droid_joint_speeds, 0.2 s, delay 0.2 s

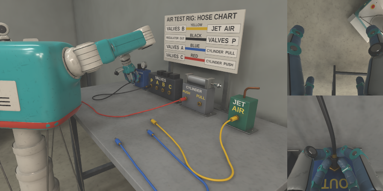R joints 94 60 -98 85 84 -72 53, 581 -347 52, 24 -25 -94, 96 -5 26, 12, tips 0 -12 121, 9 0 122, 0 14 122, -17 0 122. L joints 104 90 -87 123 -69 86 -37, 368 329 171, 0 0 -100, 0 -100 0, 126, tips 0 73 123, 73 0 123, 0 -73 123, -73 0 123. Torso joints 383. Base. Camera -704 -583 385, 94 12 -31, 13 -99 -1

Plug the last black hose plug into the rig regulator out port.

[-0.02, -0.02, 0.01, -0.07, 0.01, 0.01, -0.04, 1.00, 0.000, 0.003, -0.005, -0.001, 0.000, -0.008, 0.000, -0.003, -0.008, 0.003, 0.000, -0.008, 0.00, -0.01, 0.00, -0.01, 0.00, 0.00, 0.00, 0.00, 0.000, 0.000, 0.000, 0.000, 0.000, 0.000, 0.000, 0.000, 0.000, 0.000, 0.000, 0.000, 0.000, 0.000, 0.000, 0.00]
